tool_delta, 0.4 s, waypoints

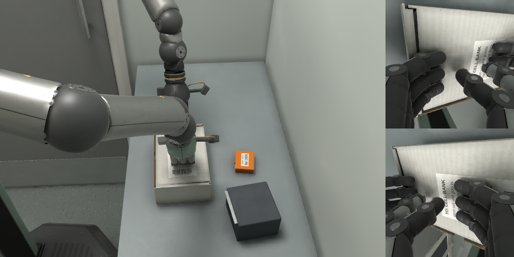R -43 835 764, -1 86 51, 7 51 -86, 13, tips 0 -16 145, 23 15 147, 0 15 147, -23 14 147. L -54 838 840, 4 91 -41, 5 -41 -91, 13, tips 0 17 145, 23 -14 146, 0 -14 146, -23 -14 146. Base. Camera 932, -1 70 71, 100 2 0

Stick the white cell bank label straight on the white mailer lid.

R489520493497499500502t500500500i500502501m500502501r500503500 L499493503501499499506t500500500i500489504m500493503r500496501 B500500500
